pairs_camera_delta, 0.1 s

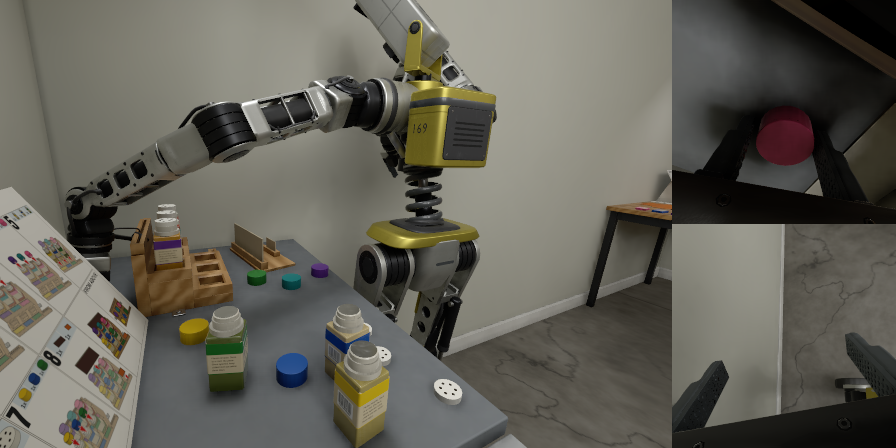R 256 -174 1095, 48 66 58, 62 22 -75, 110. L -479 166 594, -14 98 15, 68 21 -70, 55. Base. Camera 344, 4 -97 -25

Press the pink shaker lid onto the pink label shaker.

R: position x=+0 y=+0 z=+0 | L: position x=+0 y=+0 z=+0 grip=-18 | base forward=+0 left=+0 turn_left=+0.0
